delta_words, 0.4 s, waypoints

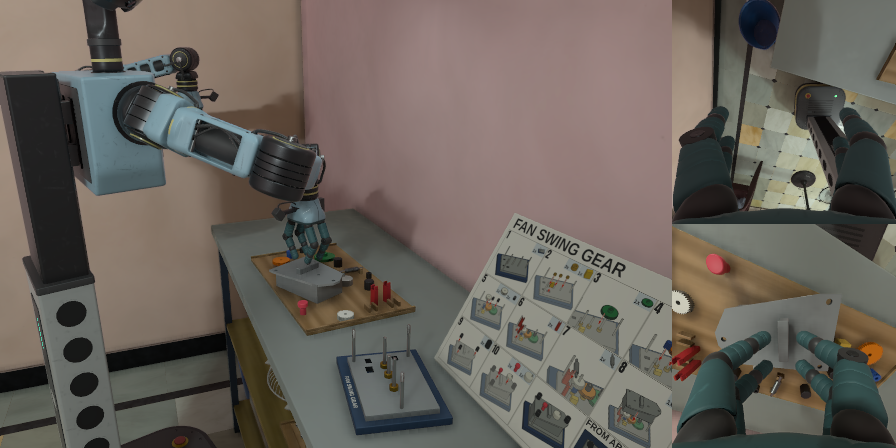R -73 459 1179, 0 100 -1, -71 1 70, 25, tips 19 -21 131, 19 21 131, -19 21 131, -19 -21 131. L -430 258 1629, 0 100 0, 57 0 -82, 112, tips 19 66 131, 19 -66 131, -19 -66 131, -19 66 131. Base. Camera 555, 0 31 95, 100 1 0

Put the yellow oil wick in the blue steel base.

R down 26 near 2 tipaway 0 close 1i500500500m500500500r500500500 L right 0 B500500500
